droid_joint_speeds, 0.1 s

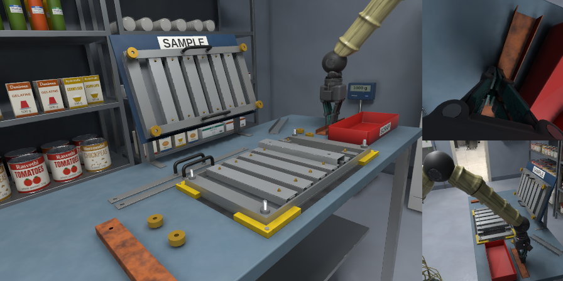R joints 142 37 -14 96 -29 -39 99, 669 -631 24, 0 -1 -100, -93 36 0, 1. Torso joints 607. Base. Camera 577 499 295, 48 -83 -29, -87 -48 -8

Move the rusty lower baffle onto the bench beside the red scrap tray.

[0.01, 0.01, -0.01, 0.02, -0.01, 0.05, 0.00, 1.00, -0.001, 0.000, 0.000, 0.00]
